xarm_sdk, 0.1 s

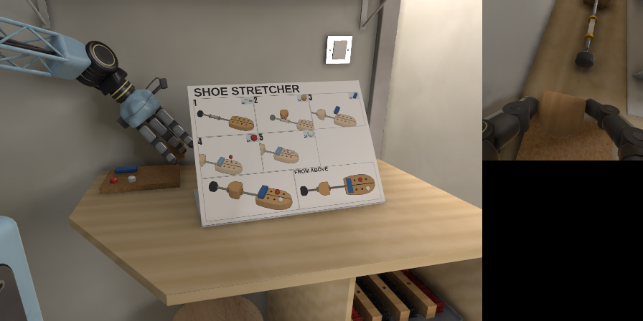R 906 -17 99, 25 -59 -77, -93 -38 -2, 53, tips 0 -41 176, 30 122 159, 0 36 182, -30 122 159. Base. Camera 68 -206 318, 95 1 -31, 0 -100 -1
arm.set_servo_cartesian([906.1, -17.1, 99.5, -178.7, -39.8, -68.5])
arm.set_gripper_position(298)
arm.move_thumb(0.0, -40.5, 176.0)
arm.move_index(30.3, 121.9, 159.5)
arm.move_middle(0.0, 36.2, 182.3)
arm.move_ring(-30.3, 121.9, 159.5)
base.move(0.0, 0.0, 0.0)

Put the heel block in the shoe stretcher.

arm.set_servo_cartesian([909.3, -70.0, 107.2, -178.7, -39.8, -68.6])
arm.set_gripper_position(217)
arm.move_thumb(0.0, -35.7, 175.1)
arm.move_index(30.3, 125.5, 156.0)
arm.move_middle(0.0, 28.8, 181.1)
arm.move_ring(-30.3, 125.5, 156.0)
base.move(-0.2, 0.0, 0.0)
